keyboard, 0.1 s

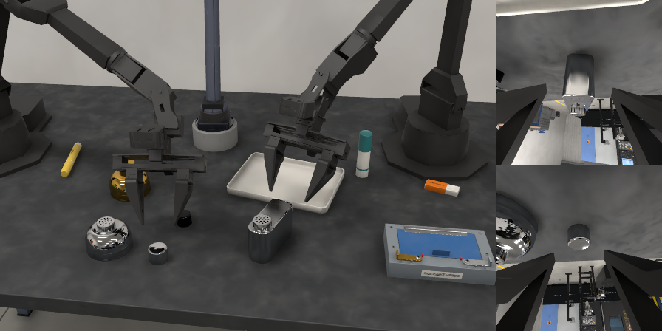R -156 540 735, -3 78 -62, 100 -1 -7, 50. L 62 530 799, -35 72 -59, 86 0 -51, 66. Camera 602, -1 52 86, 100 2 0

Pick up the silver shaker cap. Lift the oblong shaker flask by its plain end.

R> a1 f9 s6 L> a2 f11 s9 q1
